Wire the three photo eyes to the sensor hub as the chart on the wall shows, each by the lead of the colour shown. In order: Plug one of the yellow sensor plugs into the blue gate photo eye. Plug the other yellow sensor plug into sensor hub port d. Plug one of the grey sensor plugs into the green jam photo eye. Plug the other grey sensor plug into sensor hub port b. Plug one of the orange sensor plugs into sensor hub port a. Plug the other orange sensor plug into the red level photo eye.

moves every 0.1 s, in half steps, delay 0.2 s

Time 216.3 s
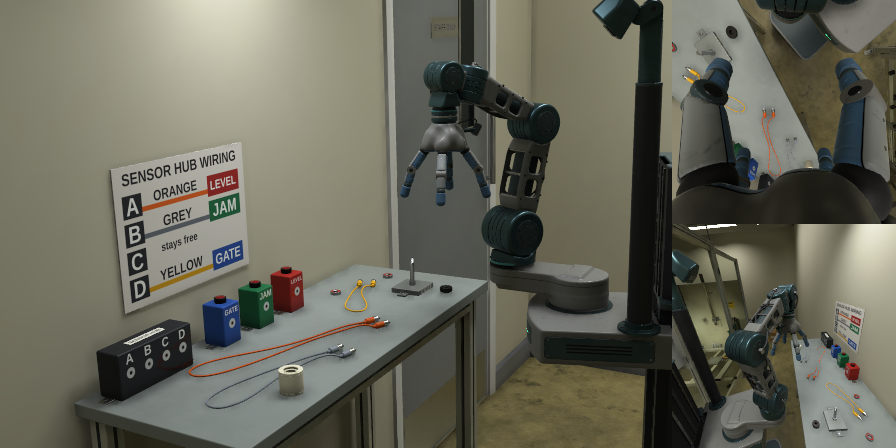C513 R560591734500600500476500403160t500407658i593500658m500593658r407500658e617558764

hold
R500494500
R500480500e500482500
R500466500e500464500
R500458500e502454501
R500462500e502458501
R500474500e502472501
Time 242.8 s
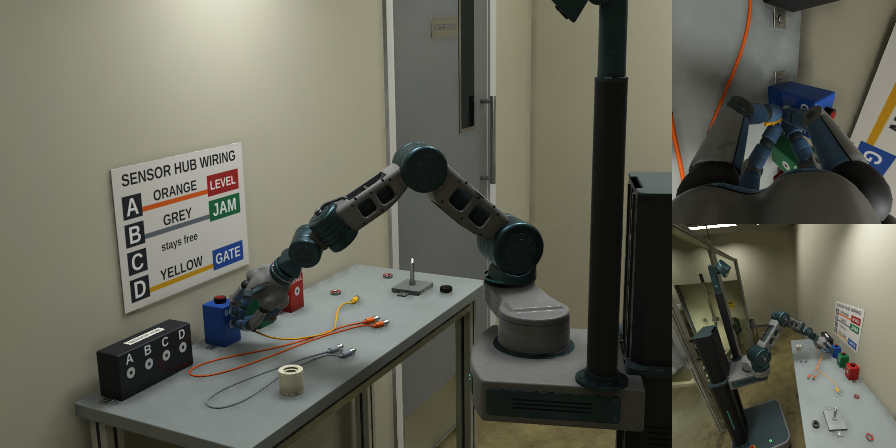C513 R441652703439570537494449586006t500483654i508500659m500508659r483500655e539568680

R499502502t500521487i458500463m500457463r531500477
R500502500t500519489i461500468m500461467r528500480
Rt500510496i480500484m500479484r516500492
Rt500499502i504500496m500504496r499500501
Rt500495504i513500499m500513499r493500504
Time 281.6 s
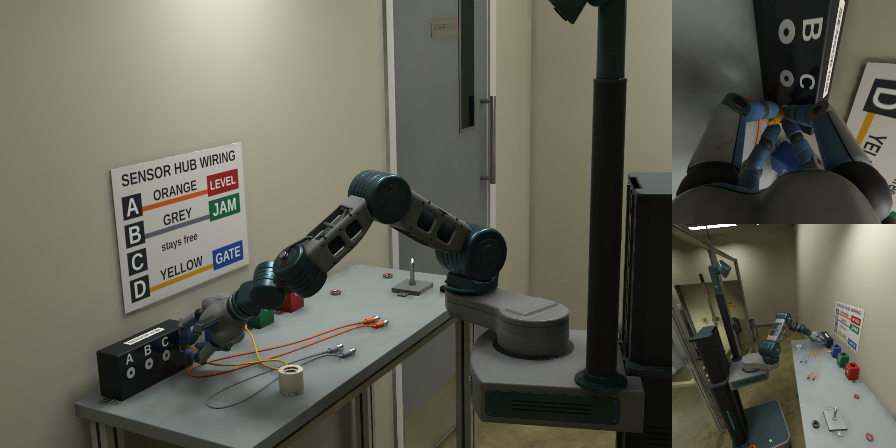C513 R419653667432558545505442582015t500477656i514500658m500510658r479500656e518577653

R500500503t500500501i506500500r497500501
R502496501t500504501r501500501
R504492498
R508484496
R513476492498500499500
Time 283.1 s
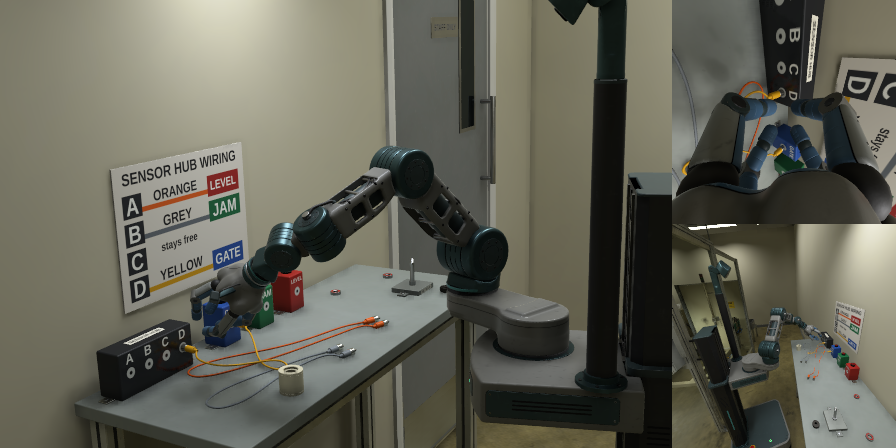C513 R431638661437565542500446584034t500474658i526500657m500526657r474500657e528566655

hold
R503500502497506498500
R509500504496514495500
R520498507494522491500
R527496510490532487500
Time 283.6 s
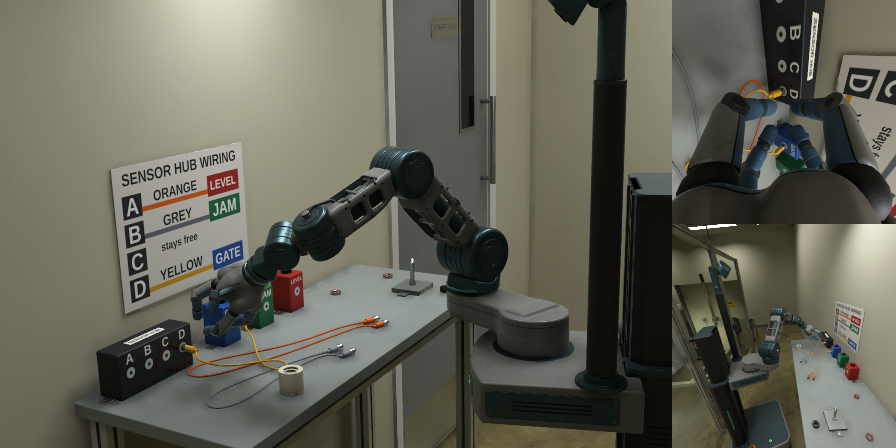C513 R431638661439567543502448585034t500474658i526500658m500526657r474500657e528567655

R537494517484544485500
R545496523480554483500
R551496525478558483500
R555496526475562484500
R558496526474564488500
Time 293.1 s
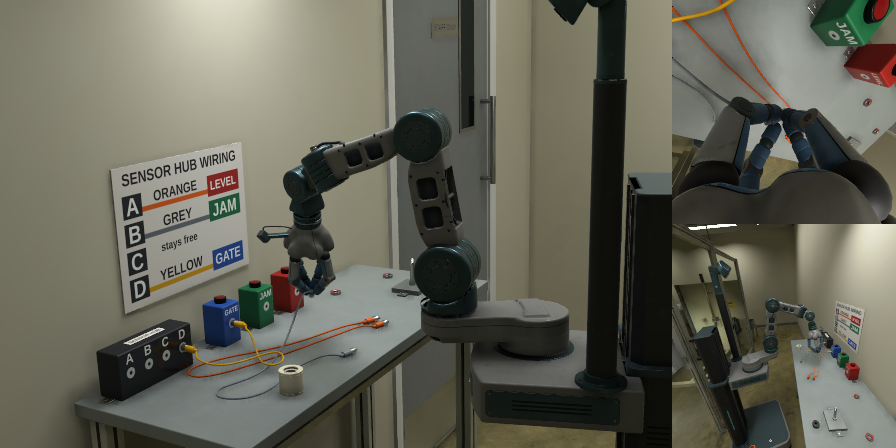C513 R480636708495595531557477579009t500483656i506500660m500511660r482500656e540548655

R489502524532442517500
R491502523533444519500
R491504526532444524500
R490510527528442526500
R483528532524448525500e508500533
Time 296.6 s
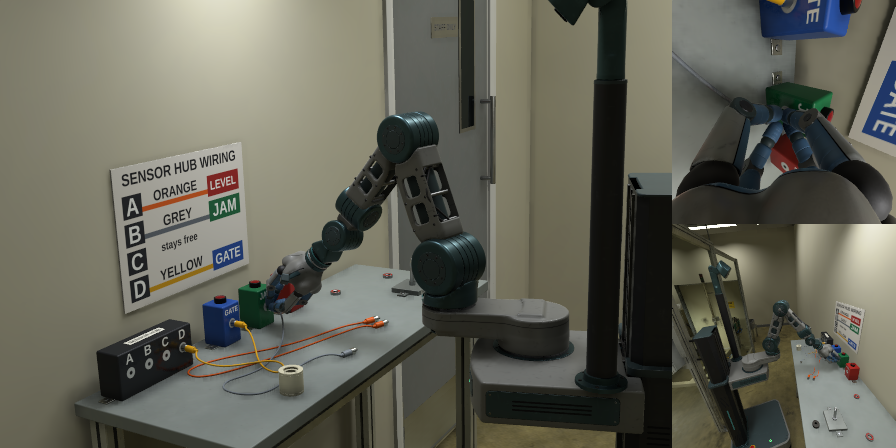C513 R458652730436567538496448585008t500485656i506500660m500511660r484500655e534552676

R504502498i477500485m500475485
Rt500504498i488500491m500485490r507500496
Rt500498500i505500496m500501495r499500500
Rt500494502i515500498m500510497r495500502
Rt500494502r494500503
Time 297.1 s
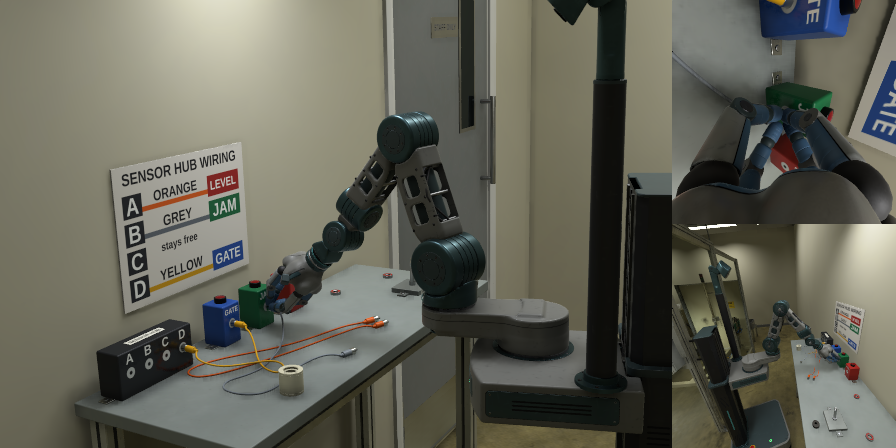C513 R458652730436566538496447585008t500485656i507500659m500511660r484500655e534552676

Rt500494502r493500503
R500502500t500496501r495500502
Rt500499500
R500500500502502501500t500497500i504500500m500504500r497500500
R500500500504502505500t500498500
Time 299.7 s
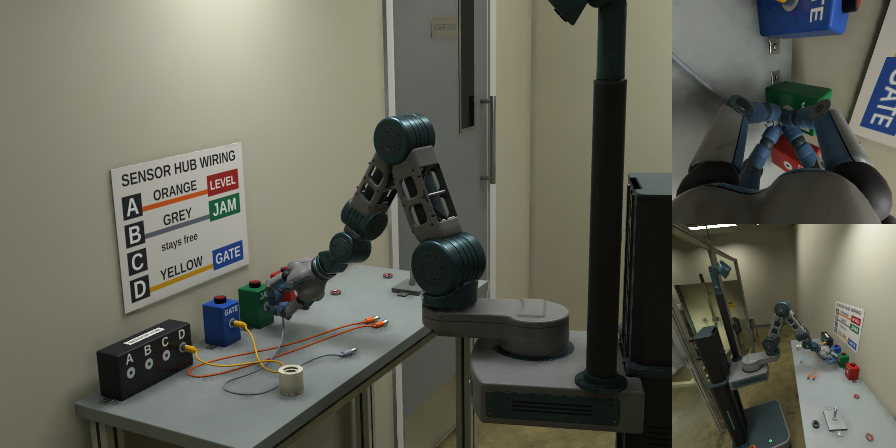C513 R459653730432559543503444583009t500481655i508500651m500509651r483500655e532553679

R482496511
R478496513
R478496513
hold
R487498508
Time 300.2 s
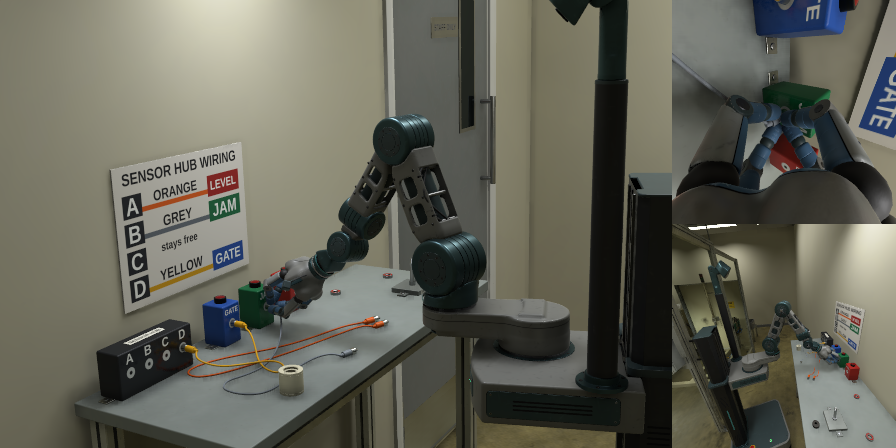C513 R457653731432560543502444583009t500481655i507500651m500509651r483500655e531554679

hold
R490498507
hold
hold
R492498504
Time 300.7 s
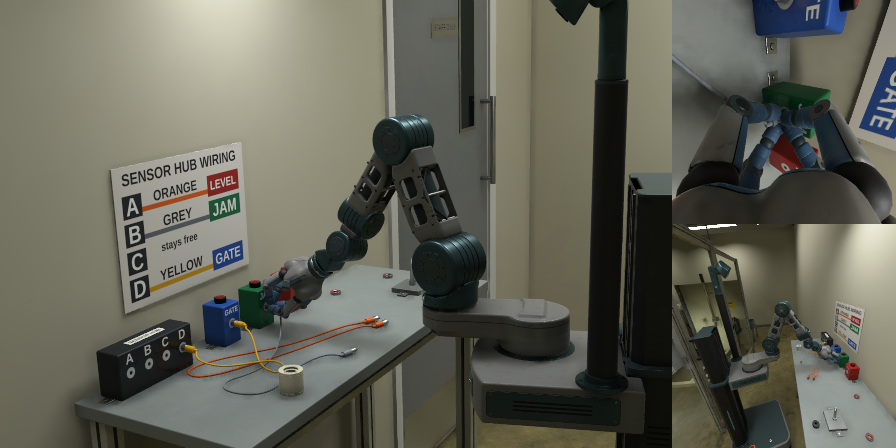C513 R457653731432560543502444583009t500481655i507500651m500509651r483500655e531554679

R496498502
R501498498
R502498497
R504500498
Rt500525484i474500479m500473479r536500473
Rt500526484i473500478r537500472
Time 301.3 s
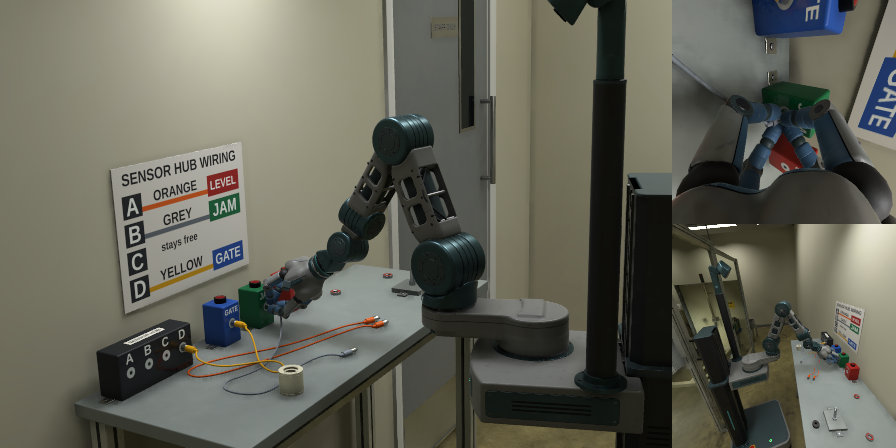C513 R458653731432559543503443582009t500481655i507500651m500509651r483500655e532553678

Rt500527483i472500476m500471477r539500470
hold
Rt500525485i475500480m500474480r536500474
Rt500513493i491500493m500489493r520500488
Rt500498500i511500503m500509503r499500499
R502500497t500493502i518500506m500517506r491500502
Rt500492502i517500506r490500502
Rt500493502r491500502
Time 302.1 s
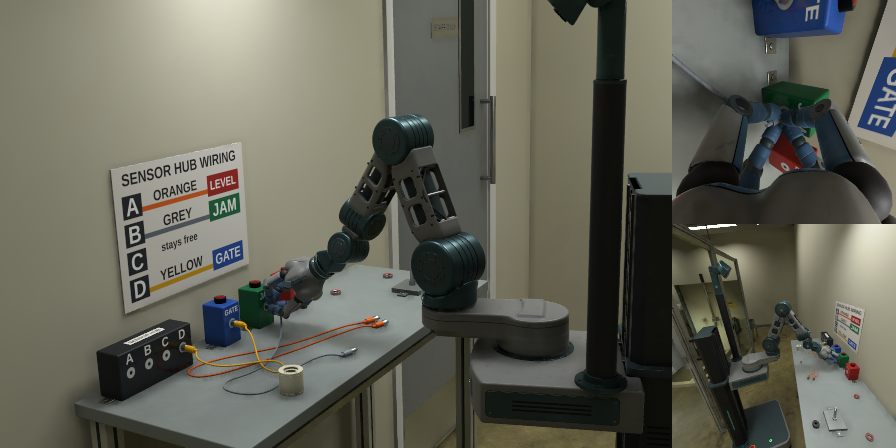C513 R458653731431558543503443582012t500480656i510500652m500511652r482500656e532553679

R503496500m500506502r495500501
R503492500t500497501i505500502m500505502r499500501
R507484498t500500501i505500502r501500500
R512476494498500499500t500502500m500504502r502500500
R521468488498500496500m500502500
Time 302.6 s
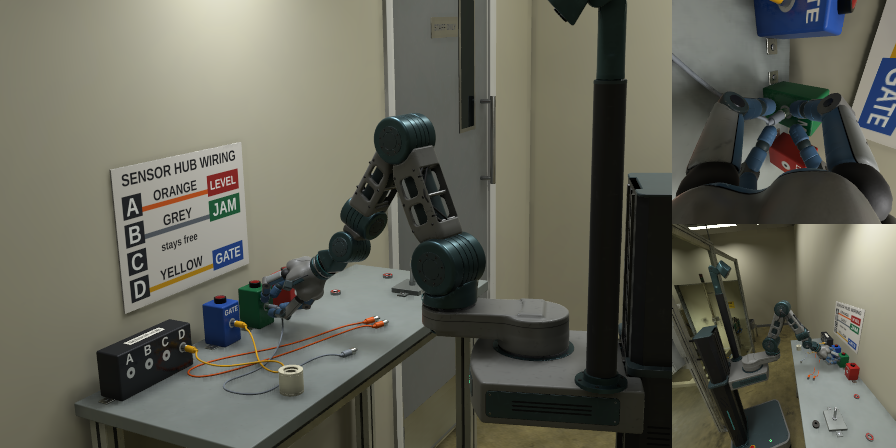C513 R459652730431559543503443582035t500471658i525500657m500525657r472500658e533552677

R529460481496500495500t500502499i500500499m500499500
R532458477496500492500i499500499
R531462478494500491500
R528468483495500494500i499500500
R522474487496500495500
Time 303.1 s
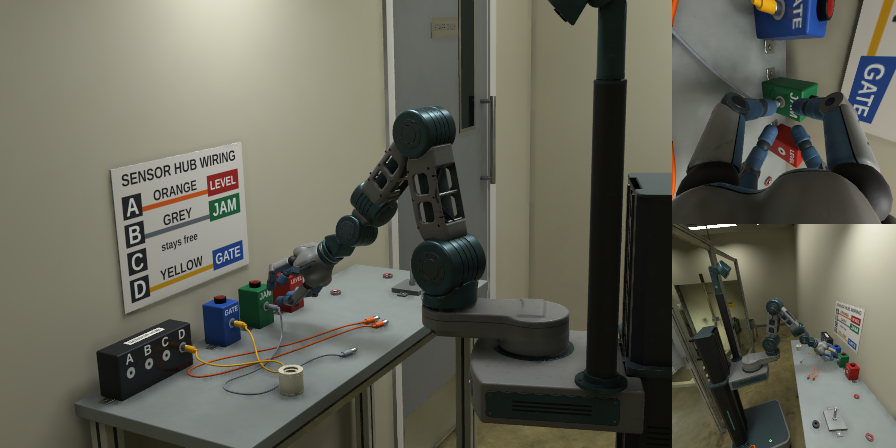C513 R464643726433562542501445583034t500474658i527500658m500527658r474500658e543549668

R513484492
R505494496
hold
R500500500
hold
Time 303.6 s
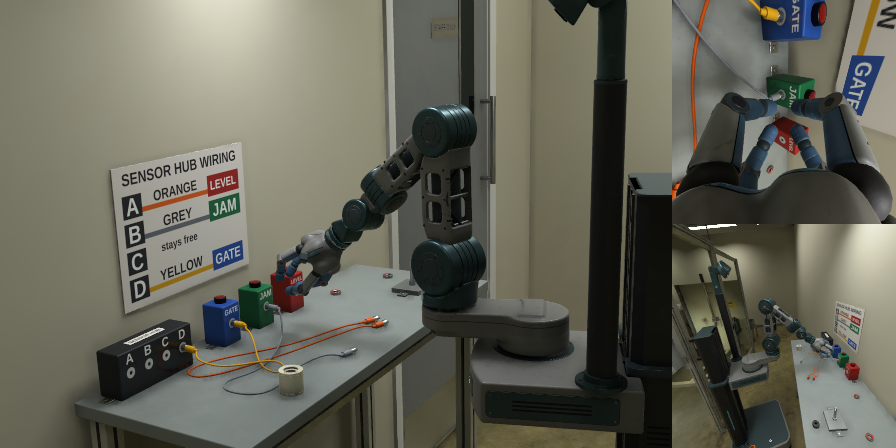C513 R469638723436565540499447585034t500474658i526500658m500526658r474500658e550547660

hold
hold
R501500496498506499500
R504500488498514499500
R507498478500526497500
R511500468500536497500e481500428
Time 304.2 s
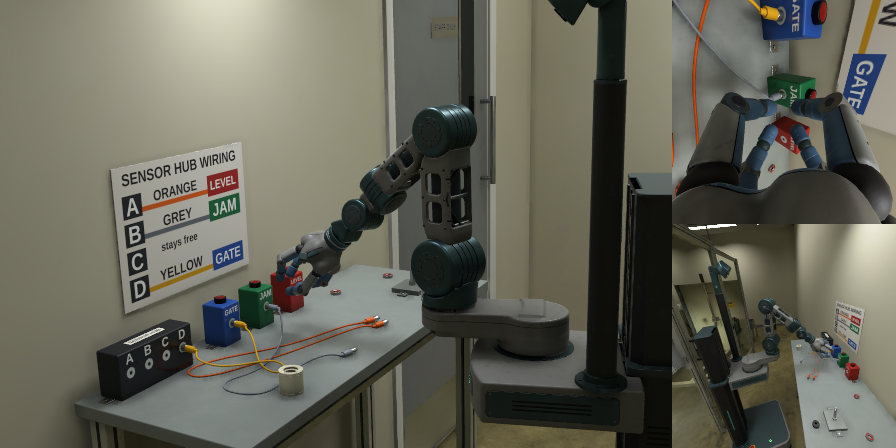C513 R470638723437566541501447585034t500474658i526500658m500526658r474500658e550547660

R515500456498548496500e468502412
R519500447496558495500e464504414
R522498444496566495500
R525498443496570495500
R523498442498570496500
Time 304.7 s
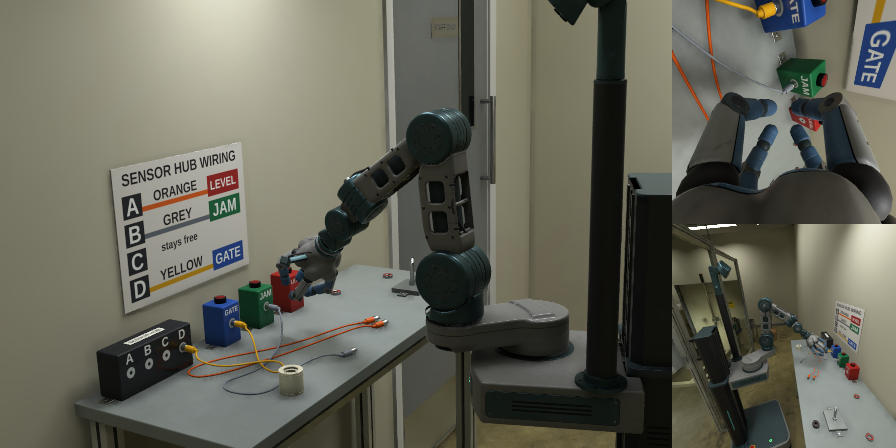C513 R474638713459569560532449580033t500474658i526500658m500526658r474500658e545548642

R523498442497570498500
R523500442496570499500
R523500442496570499500
R524500441496568499500
R524502441494568498500
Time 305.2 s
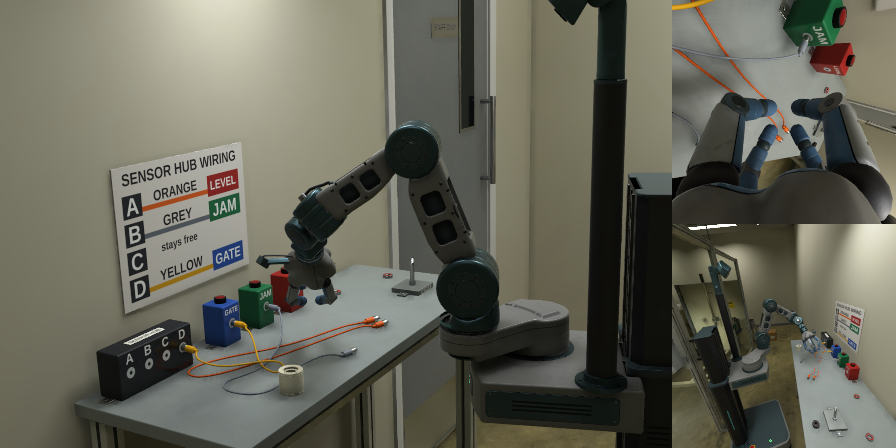C513 R481638699501573569573452549033t500474658i526500658m500526658r474500658e532552631

R526502442496570499500
R526504442494570501500
R525512439494564501500
R525522439496558502500e458526509
R523536445497540500500e479514502
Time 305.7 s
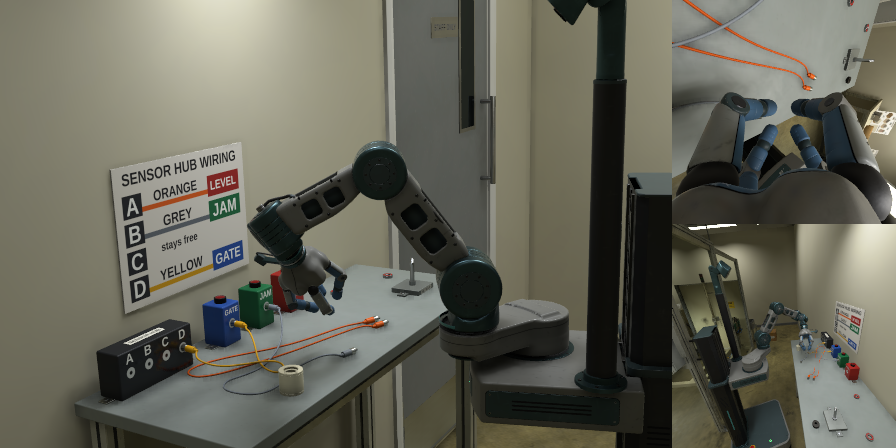C513 R489638683538576553589454501033t500474658i526500658m500526658r474500658e517560628

R521542456497522500500
R515534469497510500500
R508522483
hold
hold
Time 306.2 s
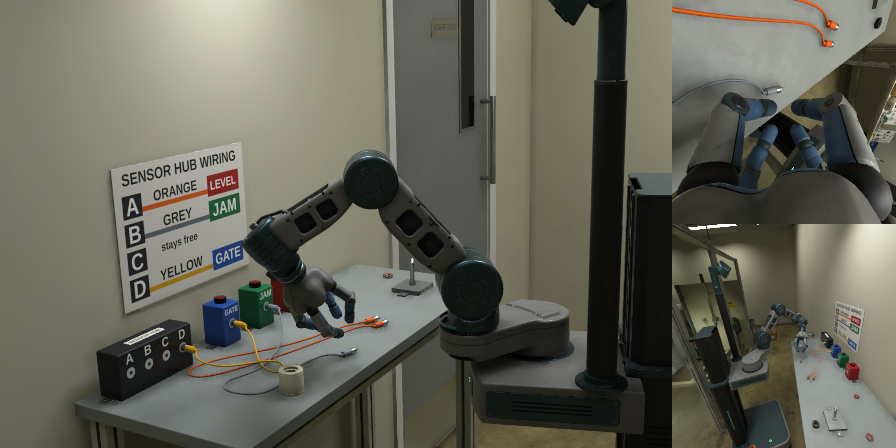C513 R494647671549577540587455480033t500474658i526500658m500526658r474500658e512564627

R500500500500500500500
hold
R500500500
R502504504501500498500
R506514512504500495500
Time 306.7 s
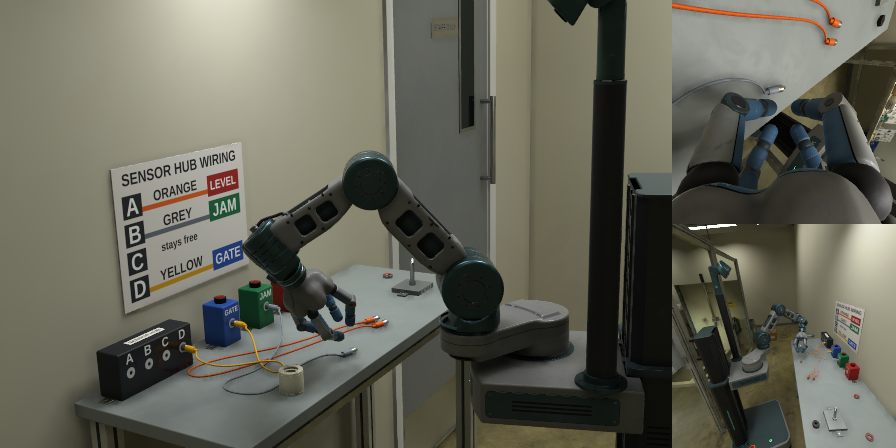C513 R494647671550577540587455480033t500474658i526500658m500526658r474500658e512564626

R508528523507502490500
R510538530510502487500
R512542531510502487500
R513542527509502492500
R513534520505500496500
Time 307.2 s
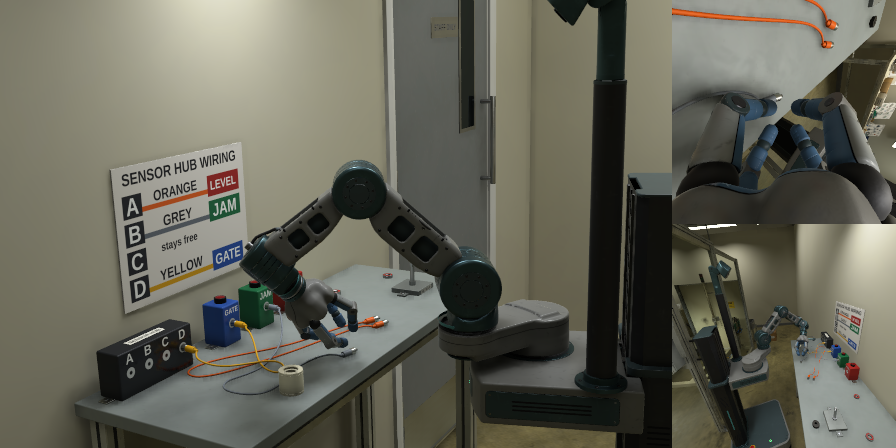C513 R496654676556571543583450476033t500474658i526500658m500526658r474500658e507569628

R510526513501500498500
R506520505
R502518501
R500512500
hold
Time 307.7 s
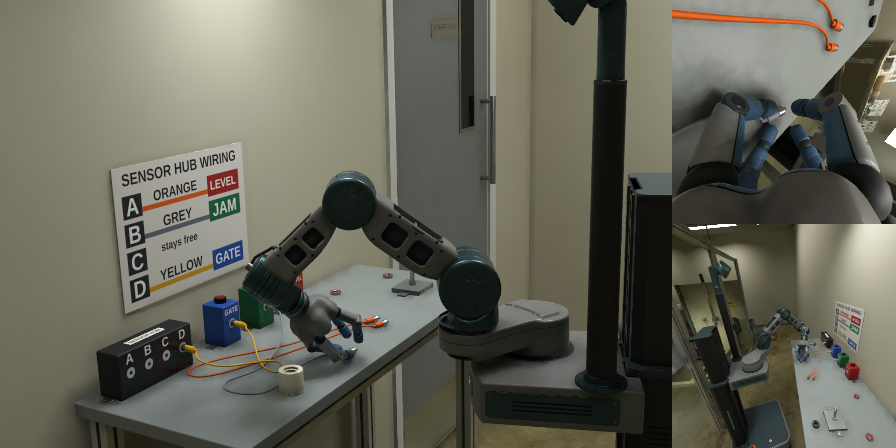C513 R499661680558568545581448474033t500474658i526500658m500526658r474500658e503574630

hold
R502504501t500503501i495500500m500494500r504500501
hold
R502504501t500503501i495500500m500494500r504500501
Rt500502500i495500500m500494499r499500500
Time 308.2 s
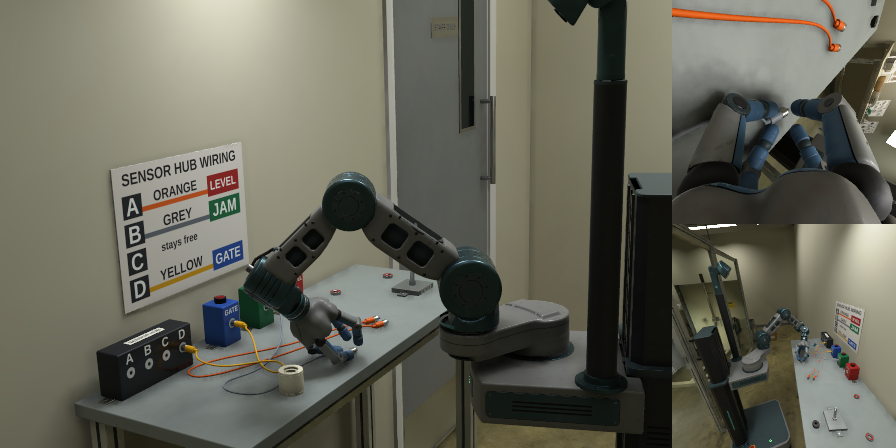C513 R499662680558568545581448474028t500477657i525500658m500524658r478500657e503574630

Rt500499500i495500500m500494500r499500500
Ri495500500m500494500
R500502500i494500500m500495500
Ri494500500m500494500
Ri494500500m500494500
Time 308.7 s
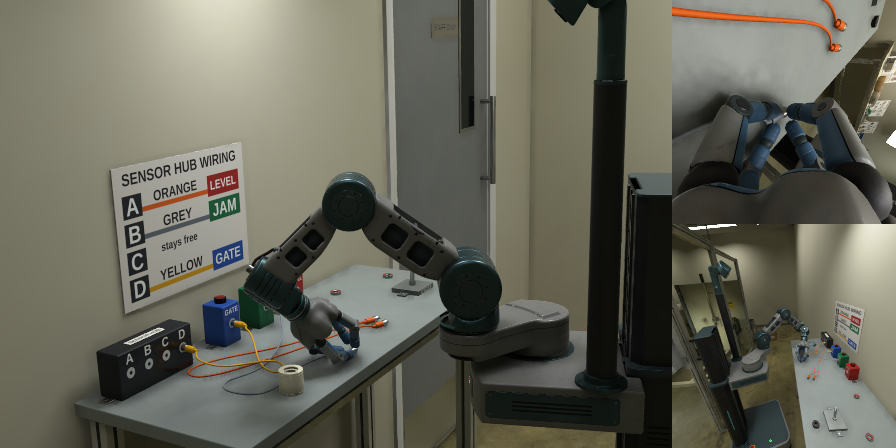C513 R499662680558568545581448474017t500479657i517500658m500515658r479500657e503574630

Ri494500500m500494500
Ri494500499m500494499
Ri493500499m500493499
Ri492500499m500492499
Rm500492498
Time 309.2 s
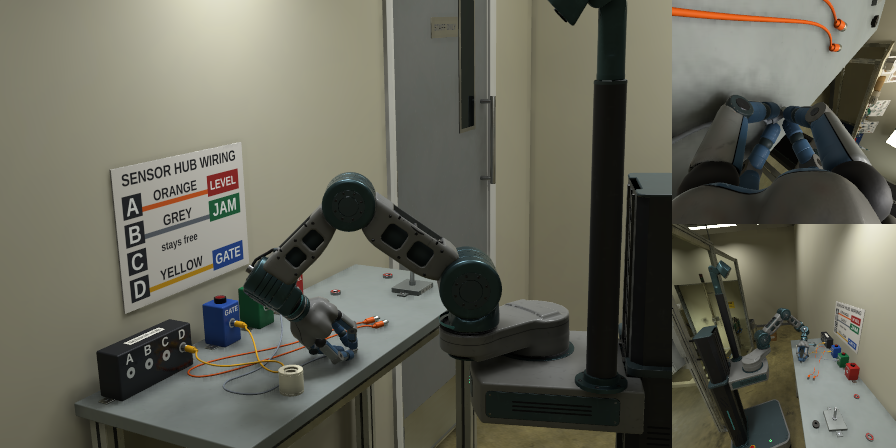C513 R499662680558568545581448474012t500479657i512500659m500510659r479500657e503574630

Ri490500498
Rt500505498i487500492m500487492r508500497
Rt500510496i479500487m500478487r516500493
Rt500514494i473500482m500472482r522500489
Rt500509496i480500488m500479488r514500493
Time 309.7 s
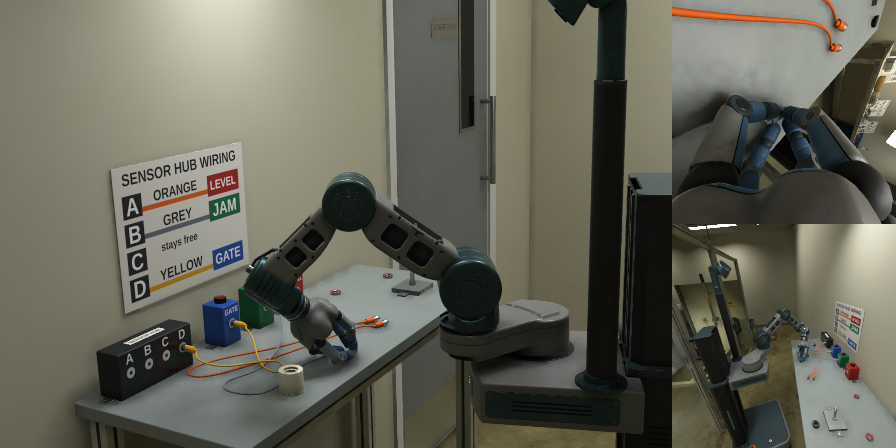C513 R499663680558568545581448474010t500480657i510500660m500509660r480500657e503574630

Rt500504498i485500492m500485492r508500496
hold
R500502500
Rt500505498
hold
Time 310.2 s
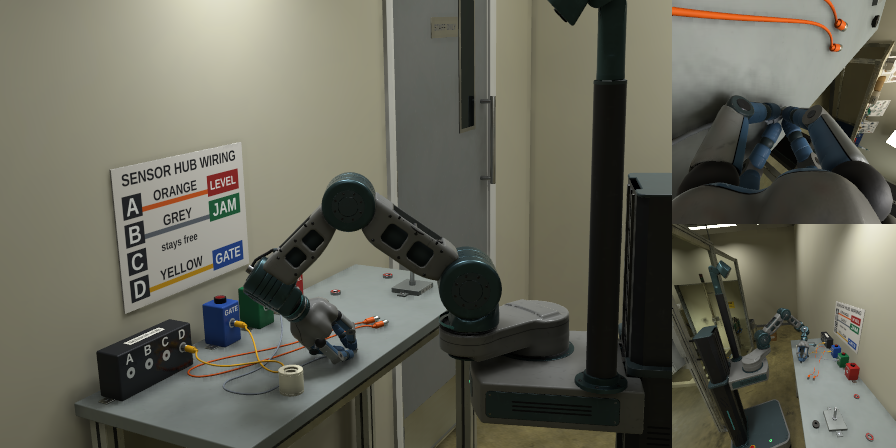C513 R499663680558568545581448474009t500481657i510500660m500508660r482500657e503574630

Rt500506497i483500490m500483490r510500495
R500494500t500508497i480500489m500480489r512500494
R500484500t500509496i478500487m500478487r514500493
R502474501t500508497i481500489m500481489r512500494
R500466500t500505498i485500492m500485492r508500497
R500456500
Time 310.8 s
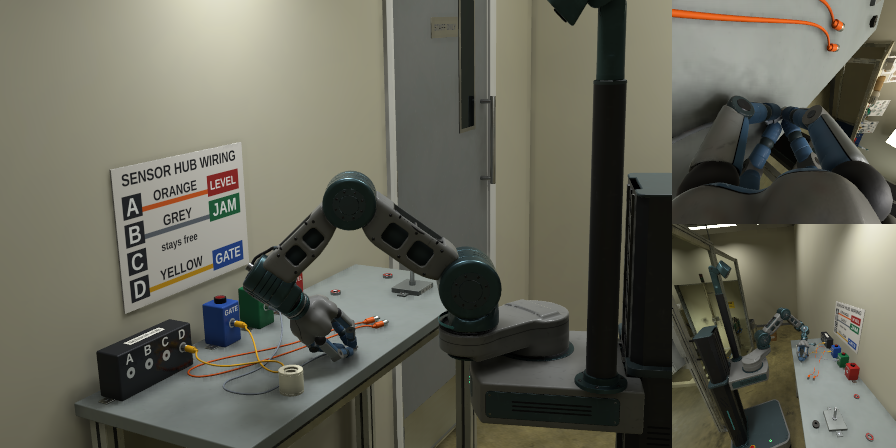C513 R499660680558568545581448474008t500481656i510500660m500508660r482500656e503573630

R500452500
R502468501i484500491m500484491r510500496
R500488500t500507497i481500489m500481489r512500494
R500498500501500498500t500506498i483500491m500484491r510500495
R500500500t500505498i485500492m500485492r509500496
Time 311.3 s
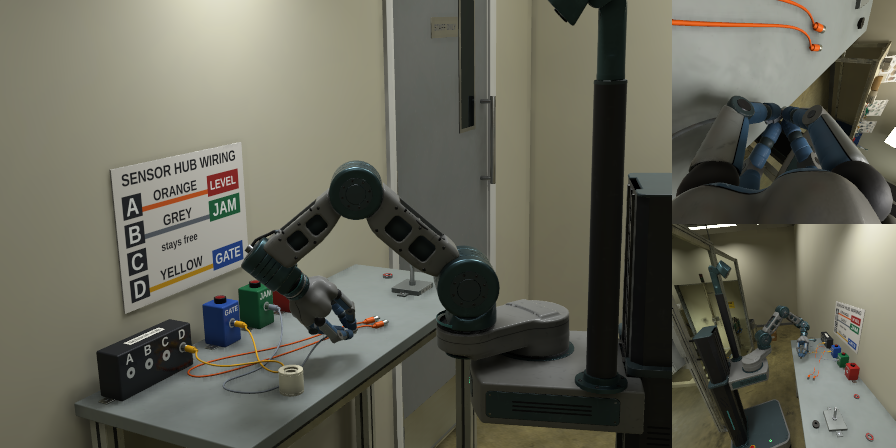C513 R499651680558568545581448474008t500481657i510500660m500508660r482500657e506569630

hold
hold
R500490500
R500478500
R500462500
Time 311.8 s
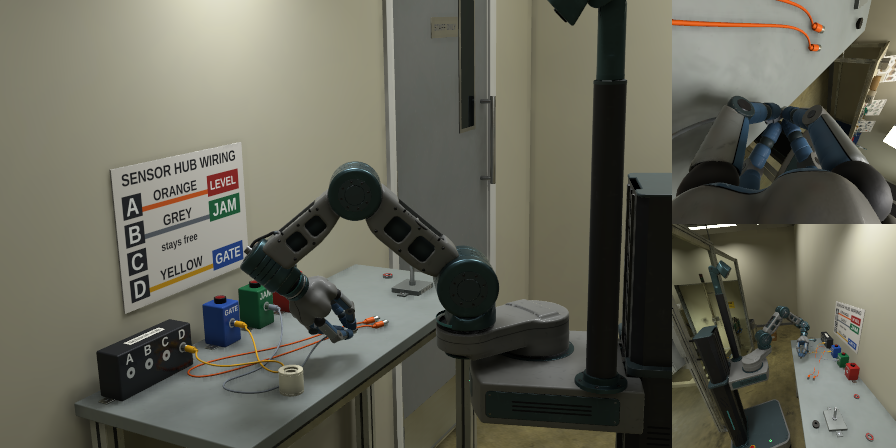C513 R499651680558567545581448474009t500481657i510500660m500508660r482500657e505570630

R499452502e506478515
R497454500t500506497i483500491m500484491r510500495e506470529
R502468504t500507496i481500489m500481489r512500494e509472539
R505486504t500509496i479500488m500479488r514500493e506486529
Rt500510495i477500486m500477486r516500492
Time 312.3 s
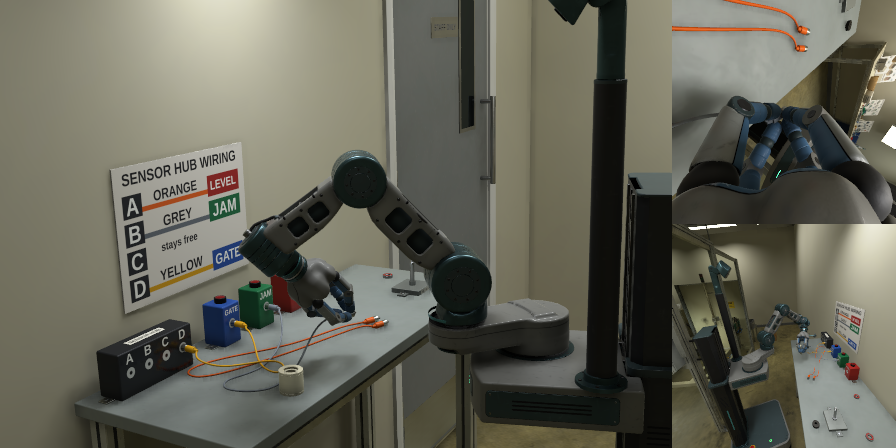C513 R498641679558568546582448474008t500481657i510500660m500508660r482500657e507565633

Rt500508496i479500488m500479488r514500493
Rt500504498i485500492m500485492r508500496
hold
hold
Rt500505498
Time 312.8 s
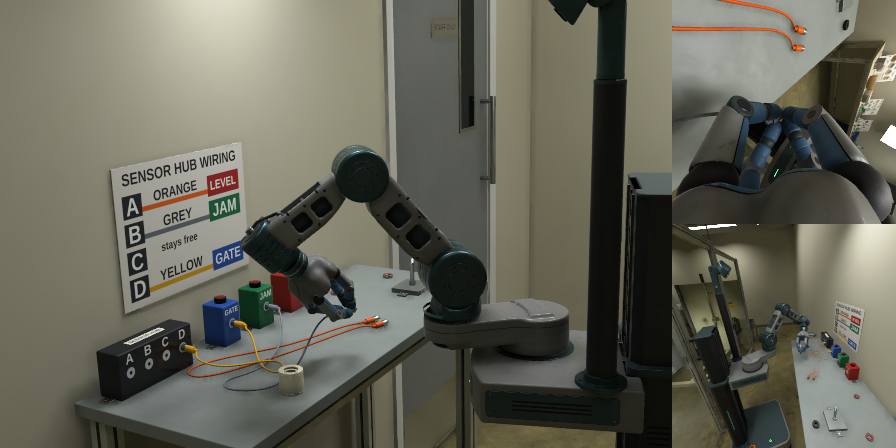C513 R499640680558568545581448474008t500481656i510500660m500508660r482500657e508563637

R497498500499494502500
R492496501498486503500
R486494502495476506500
R479494504492466507500
R470492507490452510500t500506498i483500491m500484491r509500496
R458490509487442510500t500507497i481500489m500481489r512500494
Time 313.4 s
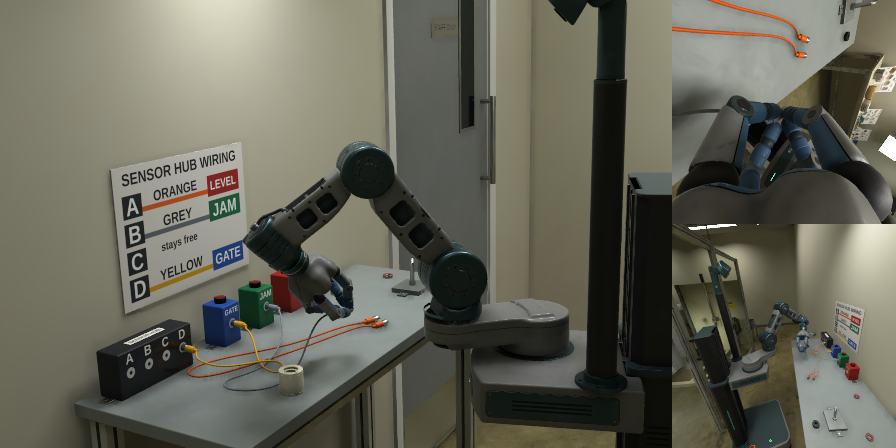C513 R497639680552570549584449483009t500481657i510500660m500508660r482500657e511560636

R440486510490436507500t500509496i479500488m500479488r514500493
R419484515492432504500t500510495i477500486m500477486r516500492
R394482516497430500500t500511494i475500484m500475484r518500490
R379480515503430500500t500512494i473500483m500476483r519500489
R372484497506430502500
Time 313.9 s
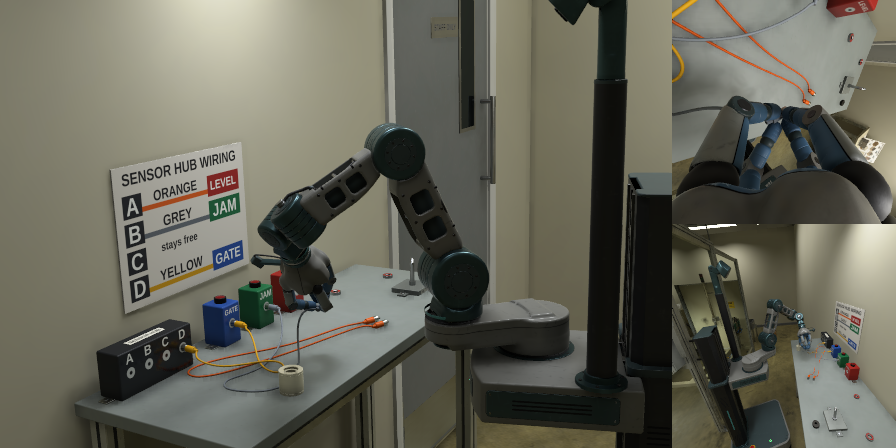C513 R483637683519577561583454531007t500481656i510500660m500508660r482500657e524553636

R373486473508430503500i474500483
R388492437509434504500r518500490
R402498407509436504500r511500494
R412502387506440505500t500496504i496500498m500497498r495500505
R419506380505442504500
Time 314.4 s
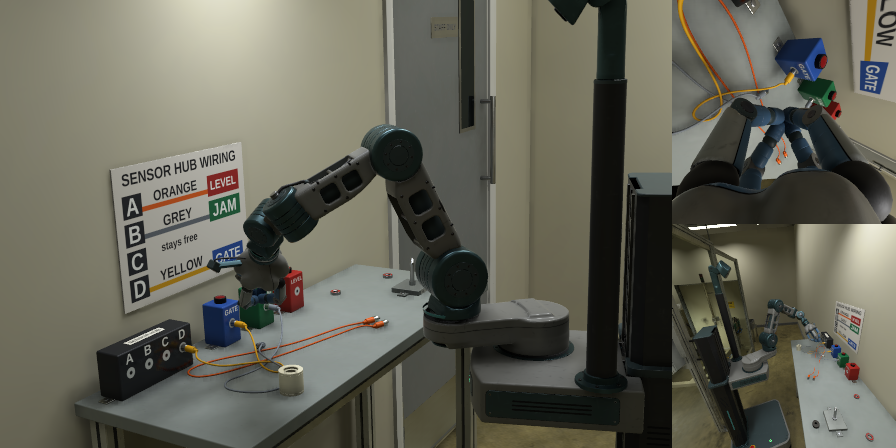C513 R451633679479574564551452571000t500489653i509500659m500508659r490500653e522554635

R418512382504444505500t500498504m500497498r497500504
R418522389504448505500t500502502r502500502
R420544416504458505500t500504500r504500500
R442546454502474504500t500505500r505500500
R474528485t500506499r506500499
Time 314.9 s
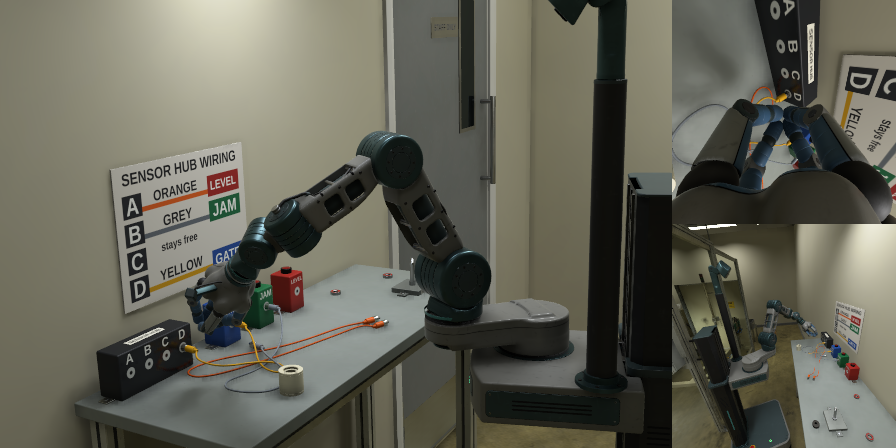C513 R428635648448570549512449585005t500486658i511500660m500510659r486500658e520556627

Rt500506499m500496498r507500499
Rt500503499i493500497m500494497r505500498
R504500505t500502498i493500496
R511500516500502500500t500500499i498500497m500499498r501500498
R521498528500504500500t500497499i503500497m500504498r498500498
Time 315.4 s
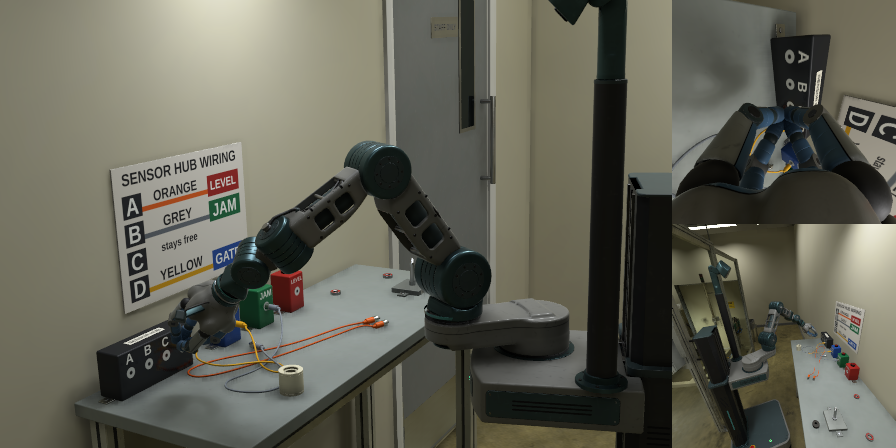C513 R420641642441568543503448585002t500489659i511500660m500510660r488500659e515559625

R530498540500504500500t500496499i505500498m500506498r496500499
R542500551500504500500r497500499
R551500563498506499500t500498500
R559498571498508499500
R567498584500508497500
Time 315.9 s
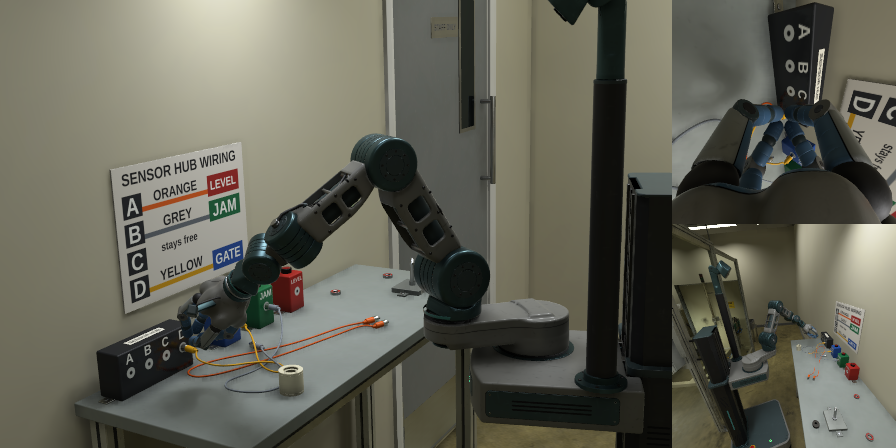C513 R427641650442568545505448585011t500485657i515500658m500515657r485500658e519556630

R574498592500508497500
R577500594498510499500
R577502594498510499500m500499500
R572504594498510499500
R557518587498508499500
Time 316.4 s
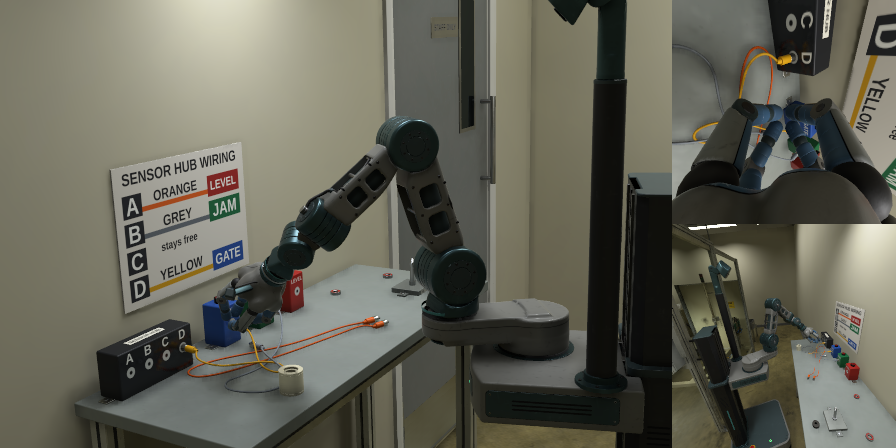C513 R446641675446569549512449585013t500484658i516500658m500516657r484500657e534549645

R527548567
R499568549501504498500
R485570531
R480558517
R484546508
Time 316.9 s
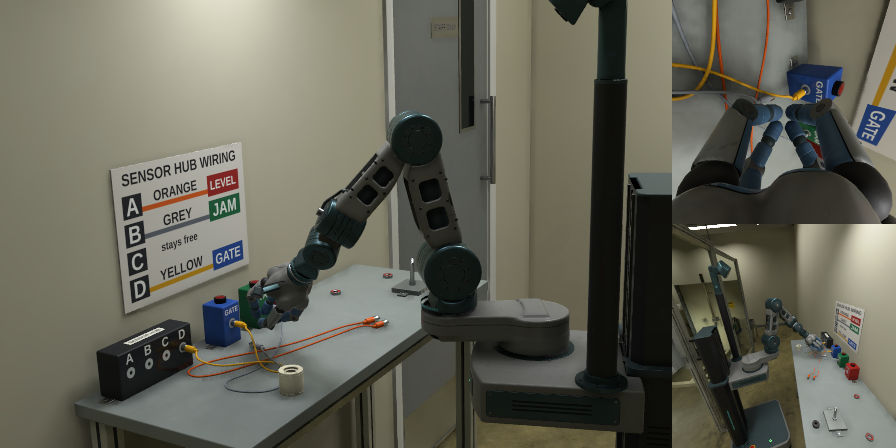C513 R455649692449570551516449585012t500484657i516500658m500516657r484500657e532550651

R486534502
R490522500
R496510502500498500500i499500500
R502504507
R508502513500496500500
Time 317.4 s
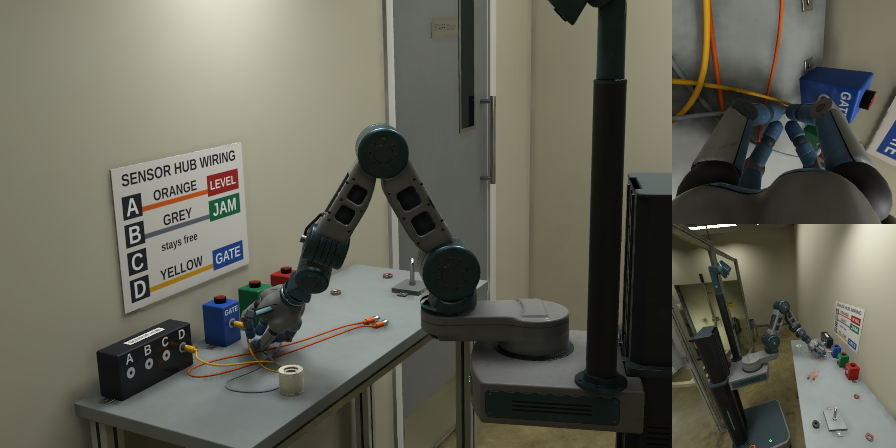C513 R451661695449569551516449585012t500484657i516500658m500515657r484500657e518555652

R509500522500494500500
R513500530500492500500
R517500538500490500500
R516500542500486500500
R511500546500484500500
